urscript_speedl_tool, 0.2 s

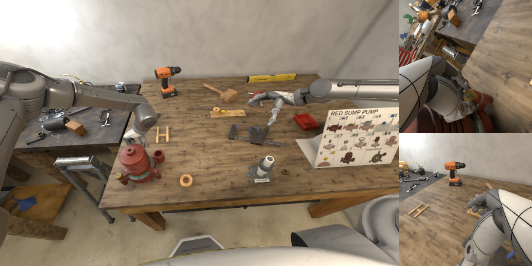R 257 425 484, -59 79 -18, -31 -1 95, 104, tips 8 -18 128, 25 121 130, 6 121 130, -12 122 126. L -304 607 422, 3 97 -24, 96 -10 -25, 14, tips 16 -35 134, 24 -70 136, 7 -60 132, -11 -45 61. Base. Camera 690, 0 76 66, 100 0 0

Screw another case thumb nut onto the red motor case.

speedl(in_tool([0.002, 0.001, 0.001, 0.00, 0.00, 0.00]), a=5) # right
rq_move(0) # right
set_thumb([0.000, 0.000, 0.000]) # right
set_index([0.000, 0.000, 0.000]) # right
set_middle([0.000, 0.000, 0.000]) # right
set_ring([0.000, 0.000, 0.000]) # right
speedl(in_tool([0.001, -0.003, -0.001, 0.00, 0.01, 0.99]), a=5) # left
rq_move(254) # left
set_thumb([0.000, 0.000, 0.000]) # left
set_index([0.003, 0.006, -0.003]) # left
set_middle([-0.002, -0.009, 0.007]) # left
set_ring([0.000, -0.005, -0.003]) # left
set_base([0.000, 0.000, 0.00])
